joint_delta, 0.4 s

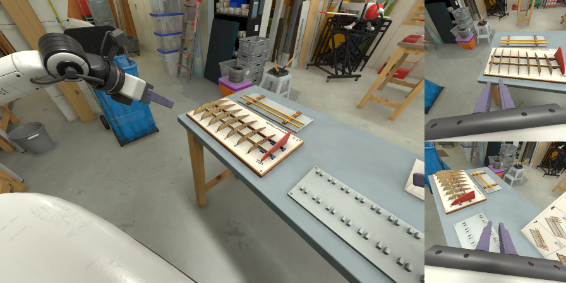R joints 58 78 -39 132 -103 66 28, 481 -240 151, 66 33 -67, 45 -89 0, 20. L joints 103 97 -88 128 -103 60 28, 480 390 146, 74 -9 -67, -12 -99 0, 20. Torso joints 325. Base. Head 28 43. Camera 143 40 404, 64 35 -68, 47 -88 0

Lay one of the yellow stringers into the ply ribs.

R500501500501499499501500 L500501501502497501505500 B507501642 E500500
